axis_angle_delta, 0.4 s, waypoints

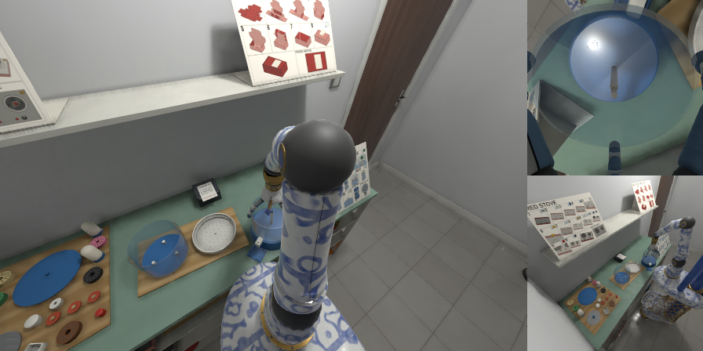R 365 -135 1016, 0 1 -100, 95 30 1, 142, tips 0 -97 136, 82 47 138, -83 47 137. Base. Camera 11 109 1623, 63 -36 -69, -50 -87 0

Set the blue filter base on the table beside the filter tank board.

position: -0.1 0.2 0.0; rotation: -0.99 -0.07 -0.14 0.6; thumb: 0.0 -0.3 -0.2; index: 0.3 0.1 -0.2; middle: -0.2 0.1 -0.1
base: 0.0 0.0 0.0
